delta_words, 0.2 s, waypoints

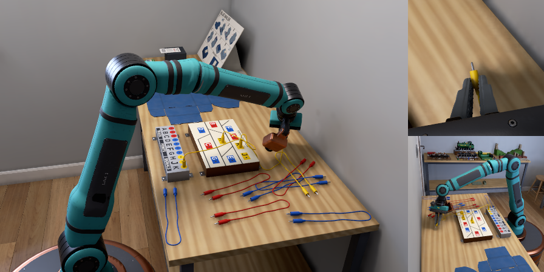R 311 758 1300, 9 89 45, 98 0 -21, 11. Camera 1604, 0 51 86, 100 -1 0

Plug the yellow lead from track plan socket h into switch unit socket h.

R left 45 up 57 near 17 tipnear 4 ccw 3 tipleft 1 close 11
